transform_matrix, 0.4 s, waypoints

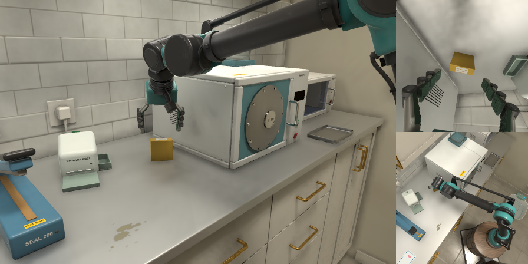R 750 478 1011, 42 9 -90, -22 98 0, 98. Camera -101 358 1274, 95 0 -31, 1 -100 2
matrix: -0.880 -0.221 0.420 0.750 -0.201 0.975 0.093 0.478 -0.430 -0.003 -0.903 1.011; gripper: 0.098

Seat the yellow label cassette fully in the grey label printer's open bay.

matrix: -0.880 -0.222 0.420 0.769 -0.201 0.975 0.093 0.480 -0.430 -0.003 -0.903 0.943
